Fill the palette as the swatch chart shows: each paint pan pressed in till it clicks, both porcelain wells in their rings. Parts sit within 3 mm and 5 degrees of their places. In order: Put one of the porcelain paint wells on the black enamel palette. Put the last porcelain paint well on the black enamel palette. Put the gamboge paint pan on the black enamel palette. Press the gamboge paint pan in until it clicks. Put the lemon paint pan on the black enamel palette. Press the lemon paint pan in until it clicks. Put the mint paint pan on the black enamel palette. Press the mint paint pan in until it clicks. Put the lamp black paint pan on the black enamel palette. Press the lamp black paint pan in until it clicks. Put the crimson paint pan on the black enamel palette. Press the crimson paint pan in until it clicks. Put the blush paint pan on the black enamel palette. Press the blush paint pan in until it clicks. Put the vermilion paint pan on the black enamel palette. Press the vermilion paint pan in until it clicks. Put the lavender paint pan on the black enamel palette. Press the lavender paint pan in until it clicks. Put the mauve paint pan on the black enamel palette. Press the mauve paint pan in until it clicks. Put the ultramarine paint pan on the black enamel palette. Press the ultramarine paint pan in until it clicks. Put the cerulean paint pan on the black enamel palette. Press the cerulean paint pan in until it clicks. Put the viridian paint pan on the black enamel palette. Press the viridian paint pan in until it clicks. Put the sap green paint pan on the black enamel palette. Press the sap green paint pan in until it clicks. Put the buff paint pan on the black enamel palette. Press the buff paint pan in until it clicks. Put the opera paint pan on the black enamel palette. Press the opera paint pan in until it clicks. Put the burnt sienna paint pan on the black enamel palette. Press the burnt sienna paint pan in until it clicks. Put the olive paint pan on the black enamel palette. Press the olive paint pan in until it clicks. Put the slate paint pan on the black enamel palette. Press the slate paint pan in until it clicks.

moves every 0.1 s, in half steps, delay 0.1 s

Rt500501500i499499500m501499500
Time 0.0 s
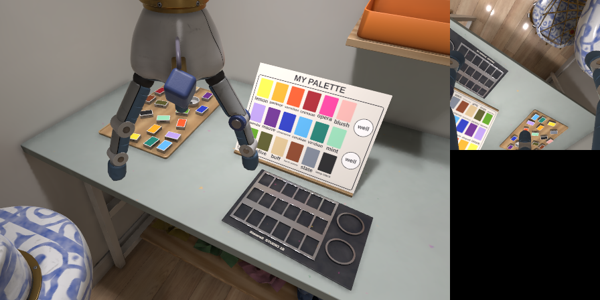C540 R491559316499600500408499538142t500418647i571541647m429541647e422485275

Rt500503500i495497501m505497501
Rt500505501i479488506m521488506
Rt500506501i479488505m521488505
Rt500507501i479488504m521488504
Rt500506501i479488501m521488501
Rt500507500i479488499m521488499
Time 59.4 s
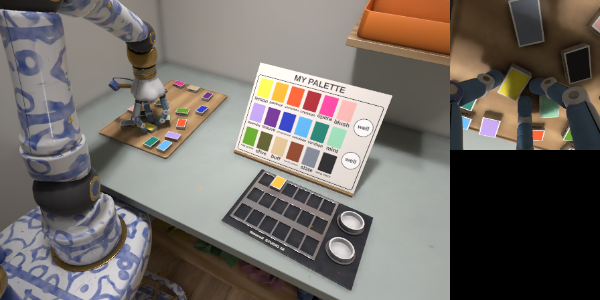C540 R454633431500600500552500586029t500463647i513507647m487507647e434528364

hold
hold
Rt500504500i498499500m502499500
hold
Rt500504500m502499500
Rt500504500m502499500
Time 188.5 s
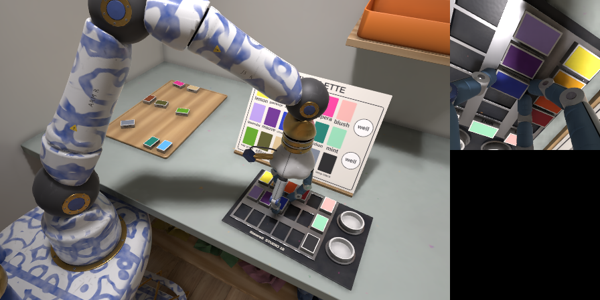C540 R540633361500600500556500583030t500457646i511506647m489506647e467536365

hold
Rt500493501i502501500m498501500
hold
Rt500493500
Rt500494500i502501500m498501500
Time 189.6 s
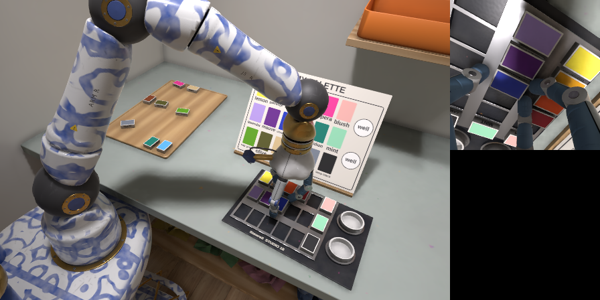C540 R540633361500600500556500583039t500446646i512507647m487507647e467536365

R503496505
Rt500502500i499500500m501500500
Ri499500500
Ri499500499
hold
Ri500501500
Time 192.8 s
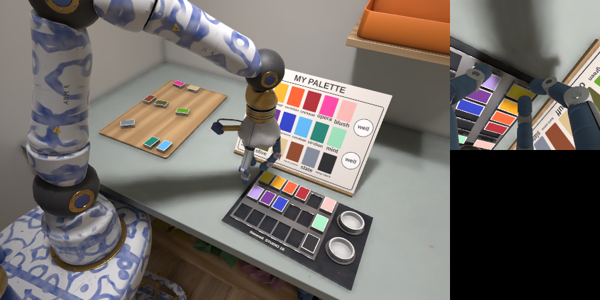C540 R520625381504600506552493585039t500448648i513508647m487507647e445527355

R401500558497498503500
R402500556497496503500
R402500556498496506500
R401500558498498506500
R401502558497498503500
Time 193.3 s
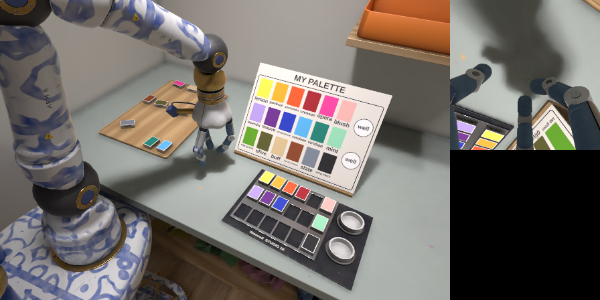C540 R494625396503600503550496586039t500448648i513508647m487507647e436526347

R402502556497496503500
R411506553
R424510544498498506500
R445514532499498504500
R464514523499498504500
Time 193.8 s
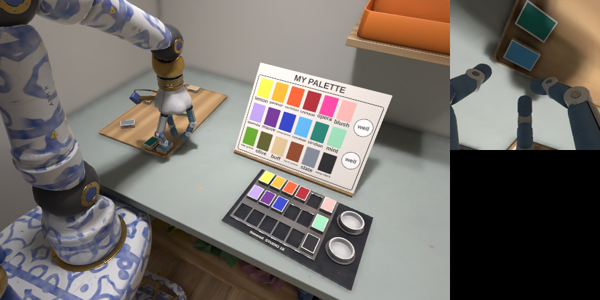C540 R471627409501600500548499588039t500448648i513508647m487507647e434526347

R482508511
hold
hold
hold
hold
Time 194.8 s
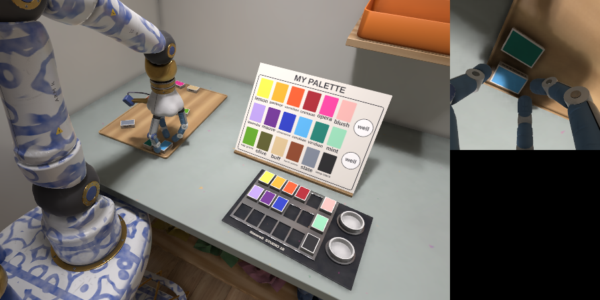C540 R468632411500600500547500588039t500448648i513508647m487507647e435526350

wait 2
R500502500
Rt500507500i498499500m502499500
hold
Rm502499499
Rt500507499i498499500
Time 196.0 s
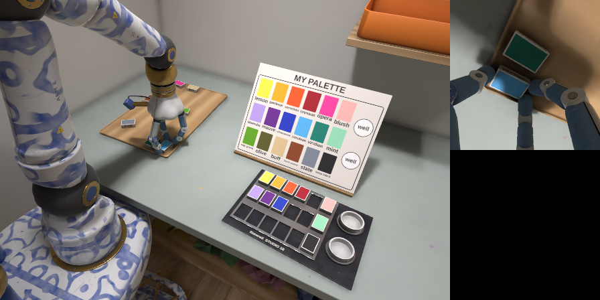C540 R468633411500600500547500588033t500453647i511507647m489507646e435526351

Ri499497500
Ri499496499m501497500
hold
Rt500506499i500497499
R502498501
R502484501
R502472499
R514470489i499500499m500500499
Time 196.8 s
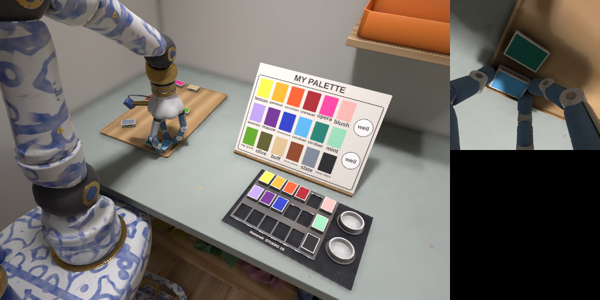C540 R469631411500600500547500588031t500454647i511506647m490506647e435526349

R530474478500502500500m499501500
R552480465m498500500
R568486454498502499500i499497499
R582492443498504499500t500505499i498495498m499497499
R587496440m501496498
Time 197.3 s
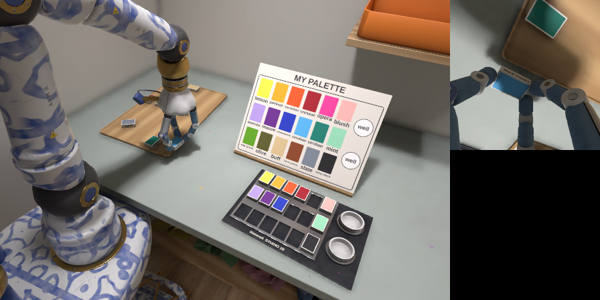C540 R479626404500600500548500588032t500455647i510508647m489508648e435526346

R590500437
R587500438499502498500
R590500437499504498500
R589500439
R589500439
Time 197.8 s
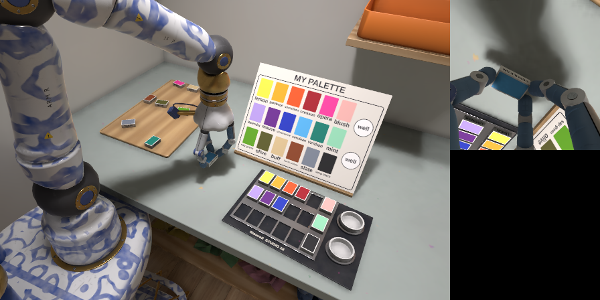C540 R504625386499600501551500586031t500455647i510507646m489507646e441526352

R589500439499502498500
R590500437499504498500
R589500439
R589502439498502499500
R587504438498502499500
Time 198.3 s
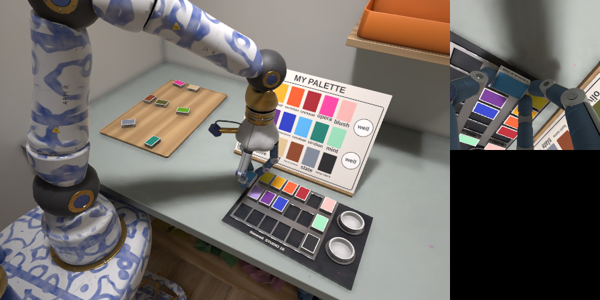C540 R527625370499600501552500585031t500455647i510507646m489507646e456531360

R579508444499502498500
R571510452499502498500
R555514464499502498500
R537514475
R518508489501502498500
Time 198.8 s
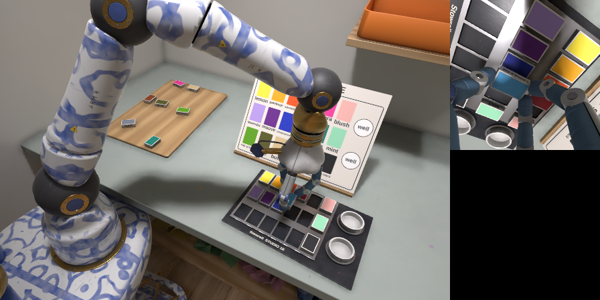C540 R545628357499600500554500584031t500455647i510507646m489507646e470537363

hold
R500500500
hold
R500502500
R498508499
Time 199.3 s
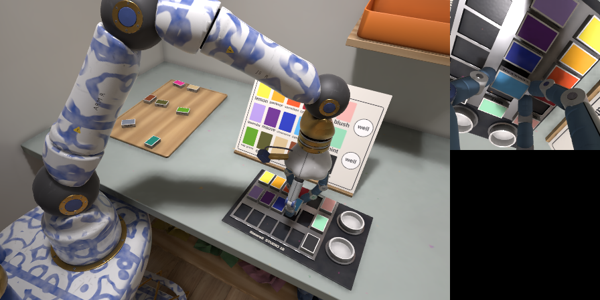C540 R547629356500600500554500584031t500455647i510507646m489507646e471538363

R498514499498498499500
R498516499
R499516502
R500512500
R500508500
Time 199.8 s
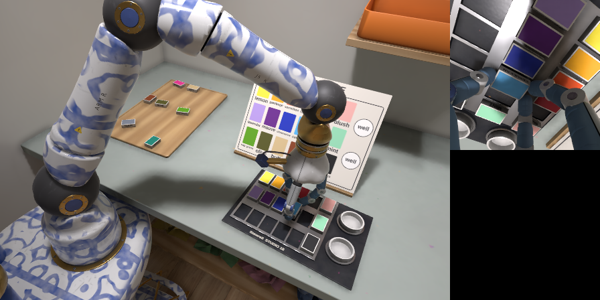C540 R546632356500600499553500585031t500455647i510507646m489507646e471538364

R500504500
Re500502506
Ri499498499m501499500
hold
Rt500493500i502501500m499500500
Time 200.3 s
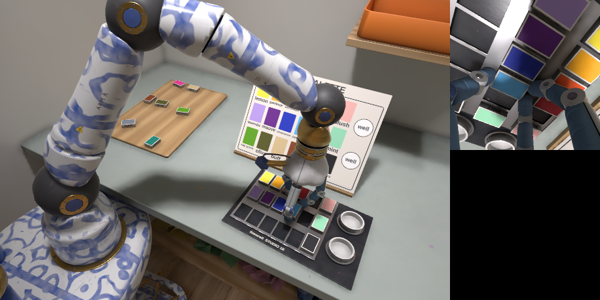C540 R547633356500600499554500584031t500454647i510507646m489507646e472539365

Rm498500500
Rt500493500
Rt500495500i502500500m498500500
Rt500498500i502500500m498500500
Ri502500500m497500500
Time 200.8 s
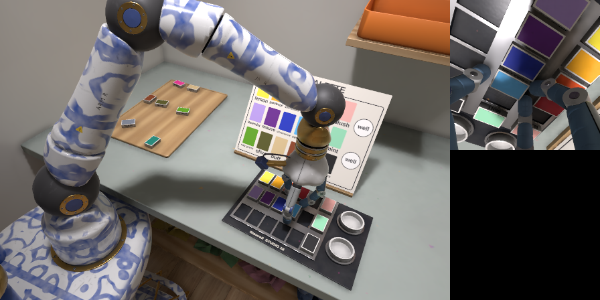C540 R547633356500600499553500584039t500446647i512508646m487507646e472539365

Rt500501500i502501500
Ri502501500m498501500
Rm500501501
Ri500501500m502501500
Rm503501500
Rm503501500
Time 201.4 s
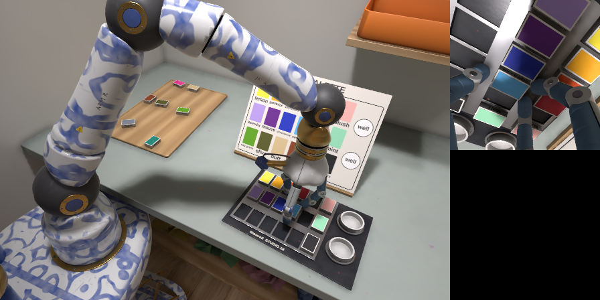C540 R547633356500600499554500584040t500447647i513509646m487508646e472539365

Rm501500500
Rm499499500
R499498502m498498500
R501496502
R501486502i500499500m499500500
R503478505502500501500i500499501
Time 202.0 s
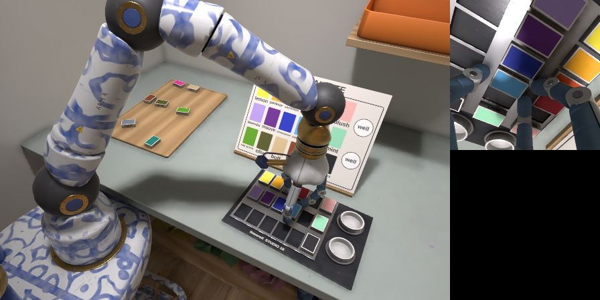C540 R547633357500600499553500584040t500447647i513509646m487507646e472538365

R511476514507502498500t500501500
R518480524510504495500
R519490527511502493500i500499500
R517498522511500491500
R509508511508500494500
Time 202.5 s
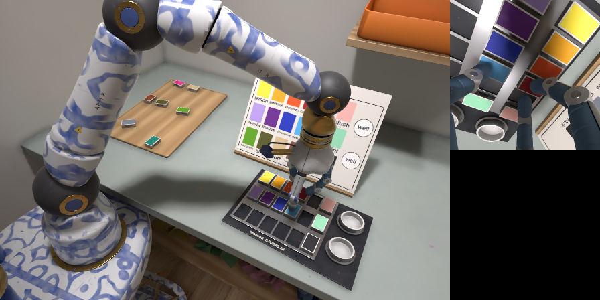C540 R551628362505600507554491583040t500448647i514508647m487507646e471538364

R503516505
R501518502
R500520500
hold
Rt500499502
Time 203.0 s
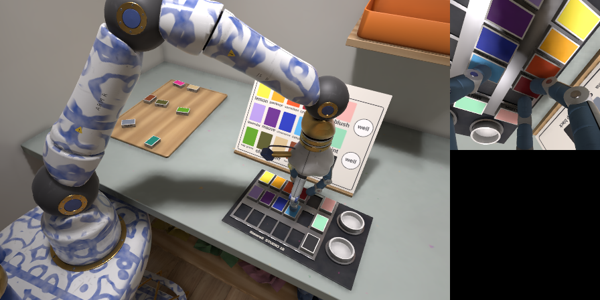C540 R551630363505600507555491583039t500449646i514508647m487507646e472538364

R501516502t500497502
Rt500496503
R501514502t500499502
R502500501t500500501
R498486501
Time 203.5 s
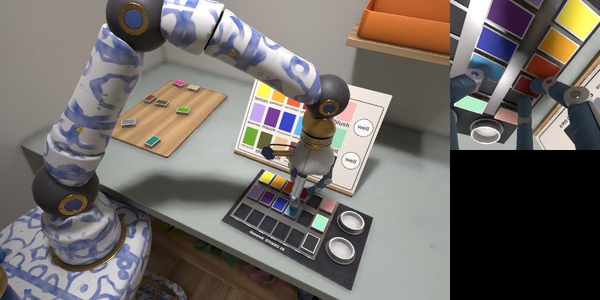C540 R551630363504600506555493583039t500448647i514508647m487507646e472539365

R485478508
R468478517502500499500
R447486530500498500500
R429492541499498502500
R415494548
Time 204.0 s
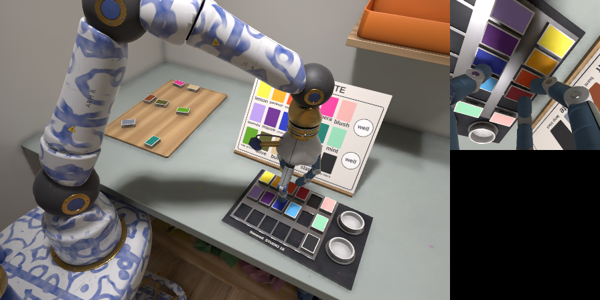C540 R543626368506600508554491584039t500448648i514508647m487507646e465535363

R410498550497500503500
R407498552497498503500
R409500554
R407500554499498504500
R407500554497498503500
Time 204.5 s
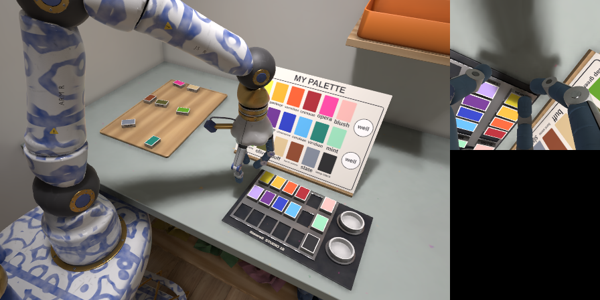C540 R516625382504600506553493584039t500448648i514508647m487507646e445527354

R407500554
R407500554499500504500
R407500552499500504500
R407500554497498503500
R407498554
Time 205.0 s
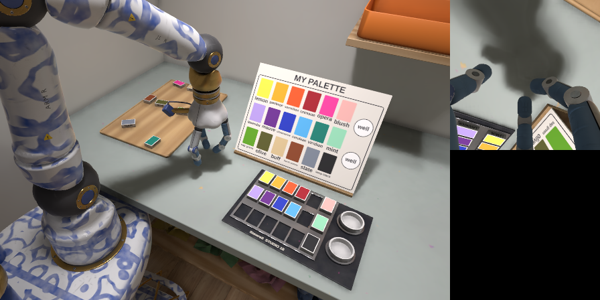C540 R494626395504600503553495585039t500448648i514508647m487507646e437526347

R407500554499498504500
R407500554498498506500
R409502552
R417506548499498504500
R424510544499498504500
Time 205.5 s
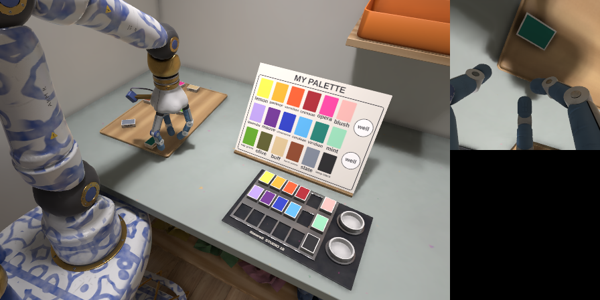C540 R470626408502600501551498586039t500448648i514508647m487507646e433526344

R444514535
R462514522499500504500
R480510511
hold
hold
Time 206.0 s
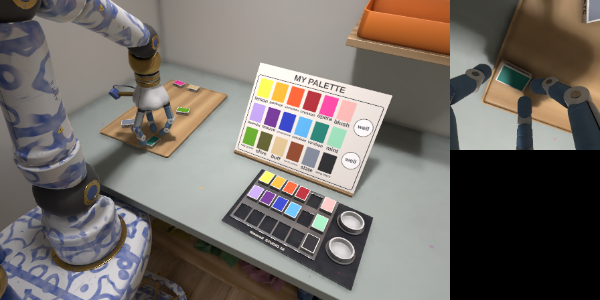C540 R459629414500600499551500586039t500448648i514508647m487507646e433526349

hold
hold
R503504503
R505512506
R503520505500498500500
R501524502
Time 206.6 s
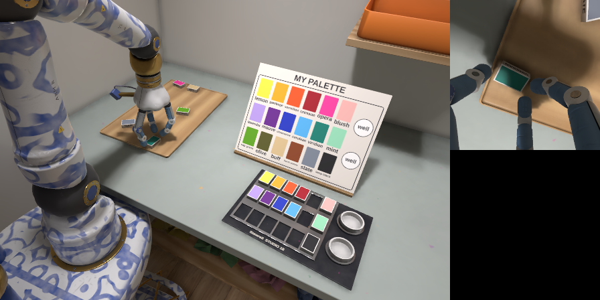C540 R460630415500600500551500586039t500448648i514508647m487507646e434526350

R500518500
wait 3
R500500500
hold
hold
R500500500t500507499i498499500m502499500
hold
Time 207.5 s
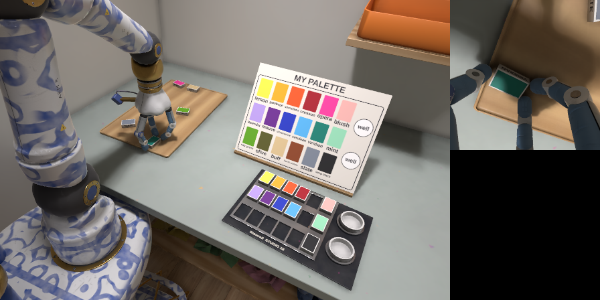C540 R460633415500600500550500586039t500449648i514508647m487507646e434526352

Rt500507499
Rt500507499i498499500m502499500
Rt500507499
Rt500507499
Rt500507499i498498500
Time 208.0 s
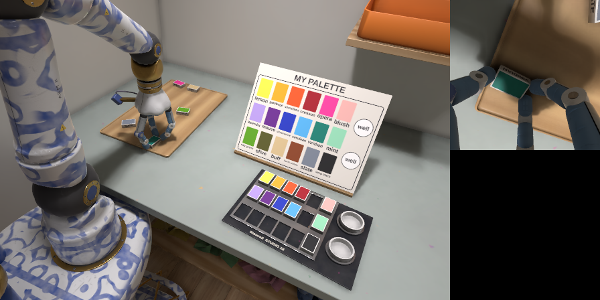C540 R460633415500600500550500586033t500454647i512507647m488507647e434526352

Ri499497500m501498500
Rt500507499i498497499
Ri498496498m501497500
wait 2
R500484500
R502470499
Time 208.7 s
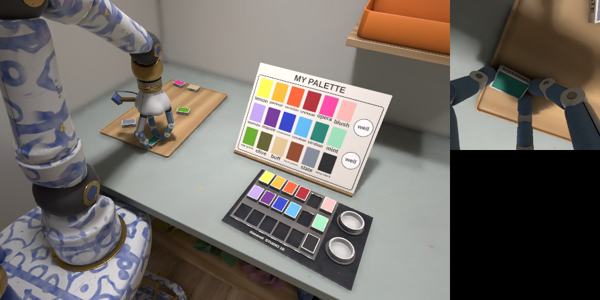C540 R460633415500600500550500587032t500454647i511507647m488507648e434526352

R516468490
R533476479500502500500
R555482462
R573486451
R586492442
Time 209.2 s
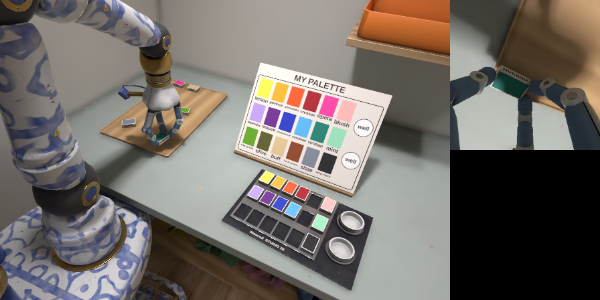C540 R470626408500600500551500586032t500454646i511507647m488507648e434526346

R594498438499502498500
R594500436
R597500433
R597500435498502499500
R597500435
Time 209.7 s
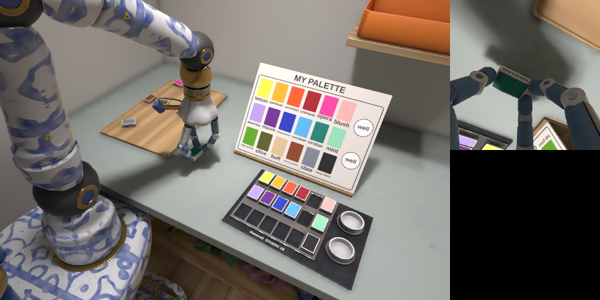C540 R495626392499600501552500585032t500454646i511507647m488507648e437526348

R597500435
R597500435499502498500
R597500435
R597500435
R594500436
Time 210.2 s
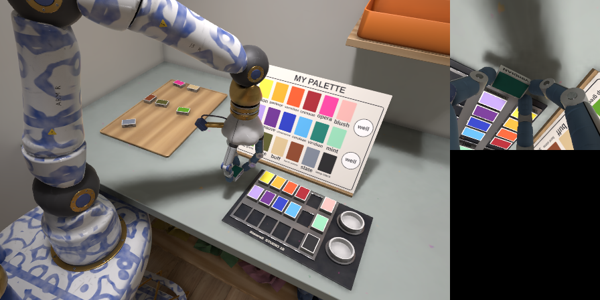C540 R518625376499600501553500585032t500454646i511507647m488507648e446527355

R594500436499502498500
R597502435e571530534
R594504438
R588508443499502498500
R576510448
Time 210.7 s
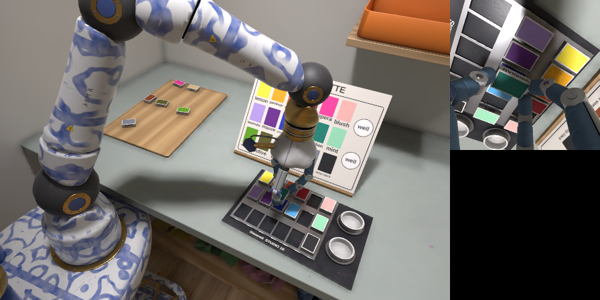C540 R542626360499600501554500584032t500455646i511507647m488507648e464534363

R558514461
R539516474
R520510489
hold
R500500500
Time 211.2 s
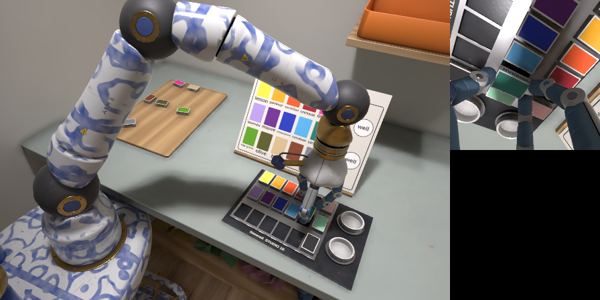C540 R553629352500600500555500584032t500455646i511507647m488507648e477541363

hold
R500502500
R500506500
R500514500
R500516500
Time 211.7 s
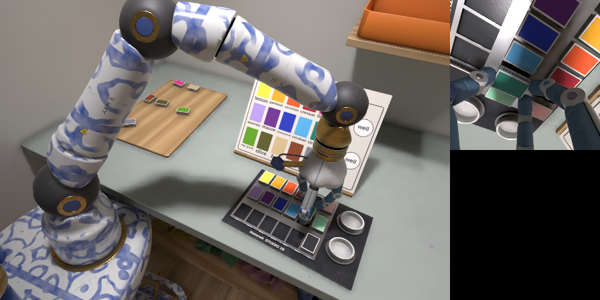C540 R553630352500600500555500584032t500455646i511507647m488507648e477541364

R500516500
R500512500
R500508500
hold
Rm500499500
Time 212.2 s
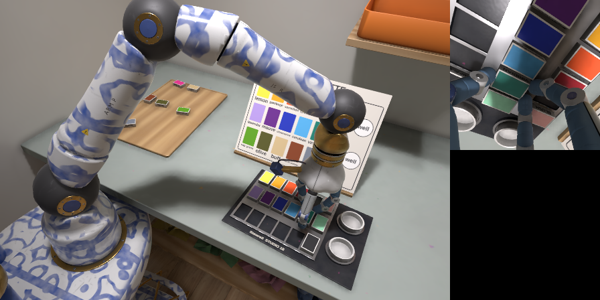C540 R553633352501600500555499584032t500455646i511507647m489507648e478542364

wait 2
Rt500493500i502501500m500499500
hold
Rt500493500
Rt500495500
Rt500498500m500501500
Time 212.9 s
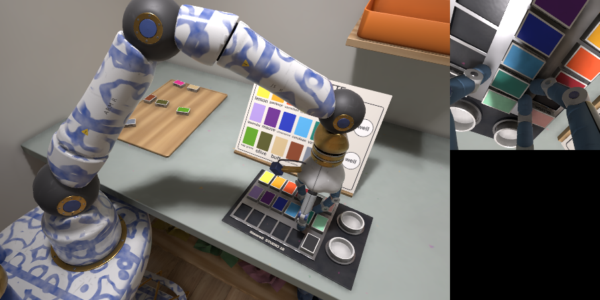C540 R553633352501600500555499584038t500447647i512508647m489507647e477542364

hold
Rt500501500
hold
Rm501500501
Rm502500500
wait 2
R499500502m501500500
R501498504
R501488504m499500500
